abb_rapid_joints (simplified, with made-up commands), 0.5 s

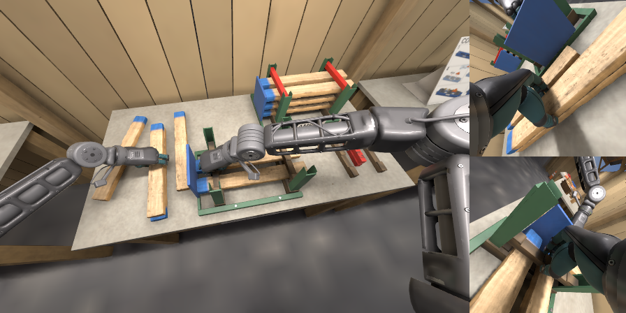R joints 106 33 -115 111 93 -29 -19, 479 18 96, 28 3 -96, -1 100 2, 17, tips 16 30 124, 24 62 126, 7 62 125, -10 42 56. L joints 81 63 -93 97 111 -45 -72, 568 248 45, 32 1 -95, -5 100 0, 50, tips 15 -13 125, 23 -78 126, 6 -78 125, -10 -41 58. Torso joints 319. Base. Head -10 60. Camera 226 -12 606, 49 -9 -87, -17 -98 0
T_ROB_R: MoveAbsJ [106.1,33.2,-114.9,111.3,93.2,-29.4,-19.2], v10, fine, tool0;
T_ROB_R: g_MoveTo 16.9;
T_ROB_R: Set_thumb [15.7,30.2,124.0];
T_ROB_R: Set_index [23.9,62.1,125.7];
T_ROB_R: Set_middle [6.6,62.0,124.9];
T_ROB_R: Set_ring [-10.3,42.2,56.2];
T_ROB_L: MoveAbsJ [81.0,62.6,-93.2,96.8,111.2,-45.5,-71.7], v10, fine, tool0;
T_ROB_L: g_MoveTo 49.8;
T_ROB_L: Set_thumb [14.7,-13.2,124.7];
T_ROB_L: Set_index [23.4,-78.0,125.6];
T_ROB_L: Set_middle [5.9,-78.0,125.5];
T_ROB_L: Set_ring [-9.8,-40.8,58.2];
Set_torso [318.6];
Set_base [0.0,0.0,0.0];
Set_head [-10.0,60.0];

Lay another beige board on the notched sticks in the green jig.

T_ROB_R: MoveAbsJ [105.3,32.5,-116.2,110.8,91.8,-27.9,-18.6], v30, fine, tool0;
T_ROB_R: g_MoveTo 26.8;
T_ROB_R: Set_thumb [15.5,24.6,124.3];
T_ROB_R: Set_index [24.2,67.8,125.5];
T_ROB_R: Set_middle [6.5,67.8,125.1];
T_ROB_R: Set_ring [-10.3,41.5,56.2];
T_ROB_L: MoveAbsJ [81.0,62.7,-93.2,96.8,111.3,-45.5,-71.8], v10, fine, tool0;
T_ROB_L: g_MoveTo 35.2;
T_ROB_L: Set_thumb [15.9,-32.5,122.3];
T_ROB_L: Set_index [22.6,-67.7,124.4];
T_ROB_L: Set_middle [5.5,-67.7,123.2];
T_ROB_L: Set_ring [-9.8,-41.5,56.7];
Set_base [0.0,-0.1,0.0];
